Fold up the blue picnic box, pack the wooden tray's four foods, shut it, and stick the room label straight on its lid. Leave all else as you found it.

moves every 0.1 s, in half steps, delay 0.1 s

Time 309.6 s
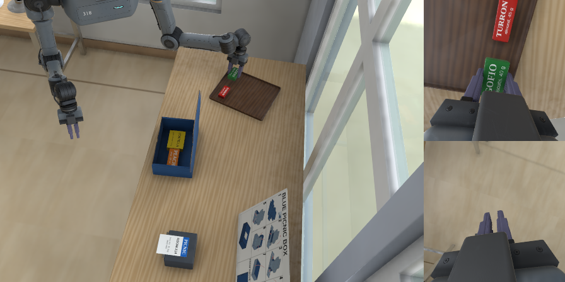C555 R368855494502593463405490469015e328835590 L546872612490598482412500547044e466834634

hold
hold
L500500500
L494496496499498498500
L470480475495494493500
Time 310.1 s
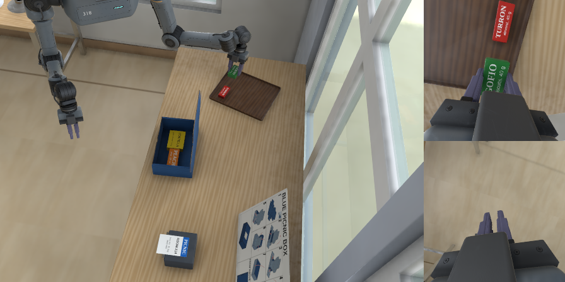C555 R368855494502593463405490469015e328835590 L546870612490598482411500546044e467834637

L441466453492490488500
L427462443490486484500
L424462442493486486500
L424466440494488489500e442498535
L424472440494490494500e455496541
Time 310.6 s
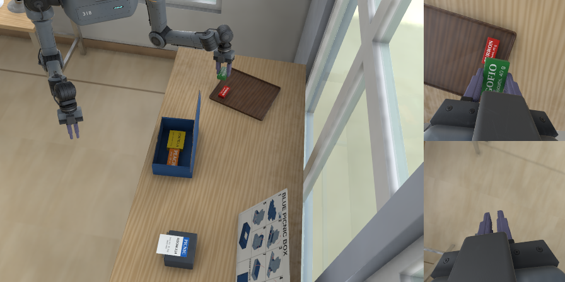C555 R367855494502593463405490469015e328835590 L529861598505597475408514536044e451836639

L419482439496490499500
L415490439499492504500
L415492441501492508500
L417494440501492508500
L417496438501494508500
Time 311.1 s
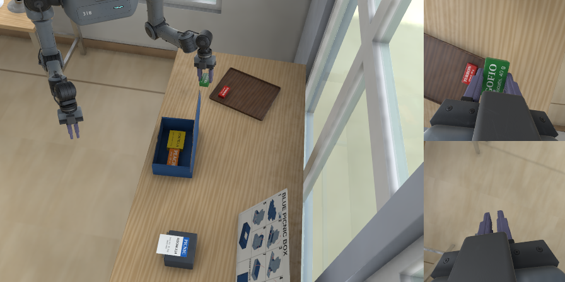C555 R368855494502593463405490469015e328835590 L506857582506596474405513527044e445834652

L416496436501494510500e539498514
L420496435503494509500e548500498
L426496429503494508500e545504478
L434496421501494508500e539508454
L442496414501494508500e534508435
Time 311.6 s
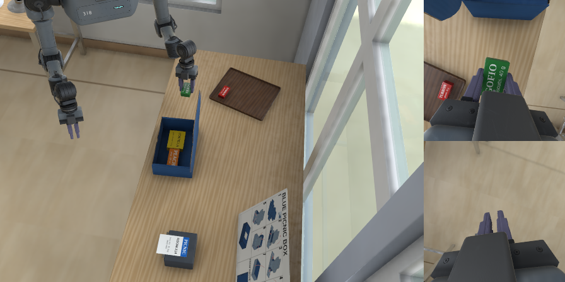C555 R368855494502593463405490469015e328835590 L484856564500597476402505521044e455834654

L456498405502494506500e526506419
L467498399501496504500
L479500397501496502500
L487500396501496502500
L495500396501496502500
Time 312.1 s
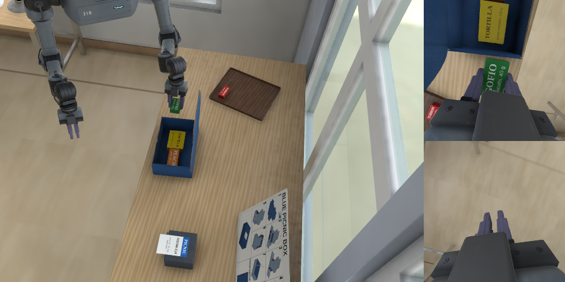C555 R368855494502593463405490469015e328835590 L474855537498598478401501516044e462835633

L499500394500496500500
L499500394500496500500
L498500397500496500500
L499500396500496500500
L499500396
